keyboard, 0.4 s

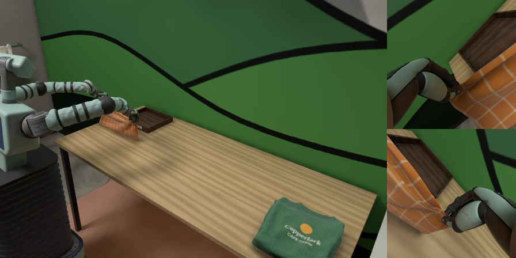R -352 881 1794, 8 99 10, 61 -13 78, 0, tips 14 34 103, 18 46 105, 4 45 104. L -593 858 2037, 11 98 14, -60 18 -78, 0, tips 12 -35 103, 17 -46 105, 3 -47 104. Base. Camera 1020, 1 45 89, 100 -3 0

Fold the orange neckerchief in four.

L> a18 f16 s20 k1 j1
